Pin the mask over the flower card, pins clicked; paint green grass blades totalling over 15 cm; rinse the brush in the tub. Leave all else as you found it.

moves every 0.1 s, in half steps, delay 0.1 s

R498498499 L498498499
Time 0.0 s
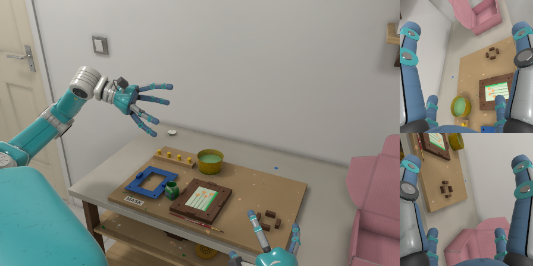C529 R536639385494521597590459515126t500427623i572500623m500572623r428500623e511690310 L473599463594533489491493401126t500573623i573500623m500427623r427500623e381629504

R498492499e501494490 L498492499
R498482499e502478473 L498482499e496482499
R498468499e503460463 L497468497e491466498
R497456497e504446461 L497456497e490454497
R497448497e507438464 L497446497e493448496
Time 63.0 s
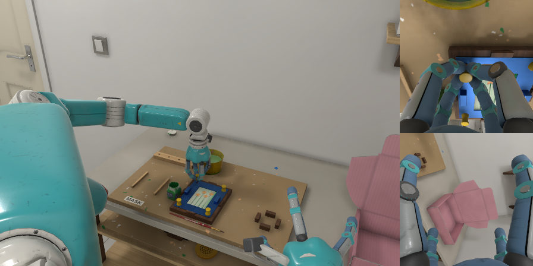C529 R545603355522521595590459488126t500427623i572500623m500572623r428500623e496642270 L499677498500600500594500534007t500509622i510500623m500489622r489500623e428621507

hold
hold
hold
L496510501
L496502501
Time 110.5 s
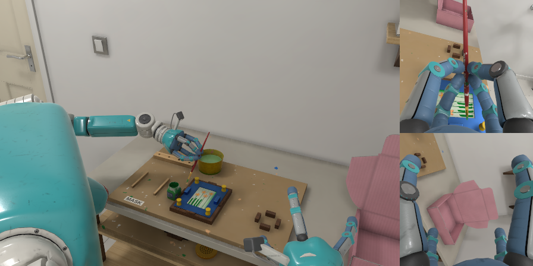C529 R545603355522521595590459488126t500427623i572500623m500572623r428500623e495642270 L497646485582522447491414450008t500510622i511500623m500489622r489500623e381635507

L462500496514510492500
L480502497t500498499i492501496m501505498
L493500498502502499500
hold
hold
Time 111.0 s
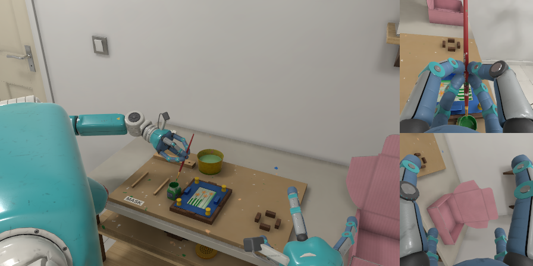C529 R545603355522521595590459488126t500427623i572500623m500572623r428500623e496642270 L488646483579523444482421442008t500510622i511500623m500489622r489500623e374634506

L493512500497500500500
L487526500
L486534498499498498500
L487534500
L489534498
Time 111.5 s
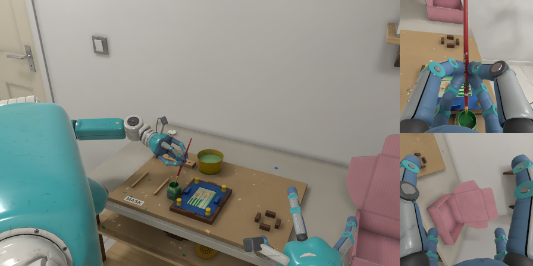C529 R545603355522521595590459488126t500427623i572500623m500572623r428500623e496642270 L486651483580522444481420443008t500511622i511500623m500489622r489500623e372637503

L490528500
L494518499
L497502500
L504476499
L514454499
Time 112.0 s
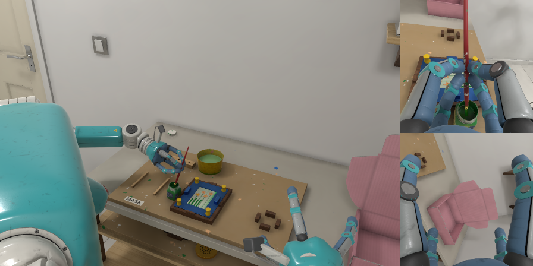C529 R545603355522521595590459488126t500427623i572500623m500572623r428500623e496642270 L484658483580522444481420443008t500511622i511500623m500489622r489500623e371641500

L528446497494498502500
L538450491489494506500
L552472486482488509500
L562494479474484509500
L566506475471482512500
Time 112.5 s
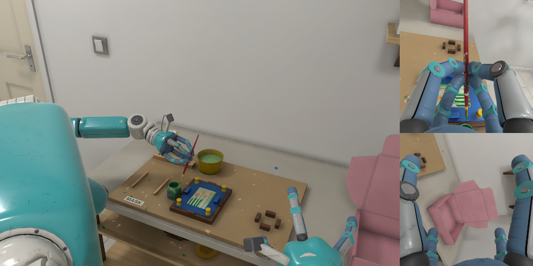C529 R545603355522521595590459488126t500427623i572500623m500572623r428500623e496642270 L493647482582520446487415449008t500511622i511500623m500489622r489500623e378635506

L565512476471482512500
L556530481474484509500
L542548483479488506500
L523554488488492504500
L508550494
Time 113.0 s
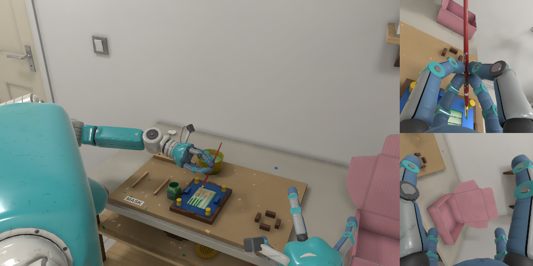C529 R545603355522521595590459488126t500427623i572500623m500572623r428500623e496642270 L509654477588515454501405470008t500511622i511500623m500489622r489500623e391641504

L500536500
L500520503
L503508510
L506502518
L510498523
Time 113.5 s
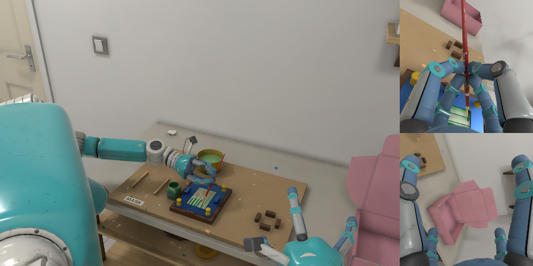C529 R545603355522521595590459488126t500427623i572500623m500572623r428500623e496642270 L511663477588515455503404472008t500510622i511500623m500489622r489500623e392647498

L511498524m501505497r508501495
L511498524m501505497
L511498524m501505498
L506488515m501504498
L501480502m501504498
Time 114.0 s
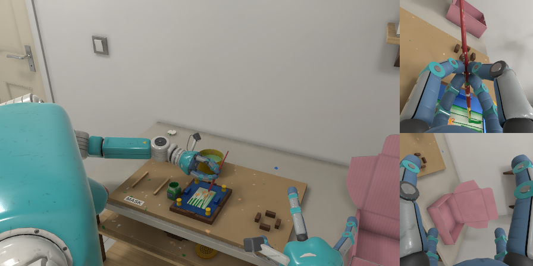C529 R545603355522521595590459488126t500427623i572500623m500572623r428500623e496642270 L514663484588515455503404472008t500510622i511500623m500489622r489500622e396647498

L492486466i492501496m501505498
L485496436
L488506451
L496510485
L504508509
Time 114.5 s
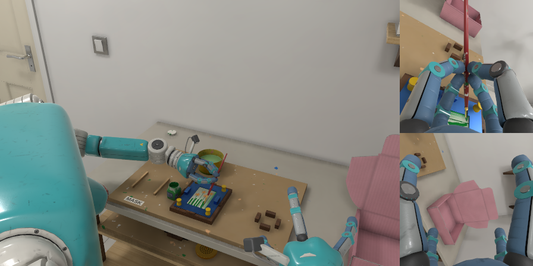C529 R545603355522521595590459488126t500427623i572500623m500572623r428500623e496642270 L512662476588515456503404472008t500511622i511500623m500489622r489500622e394647499

L509502518
L512498523
L512500526
L513498528
L514496525i492501495m501505497r507501497
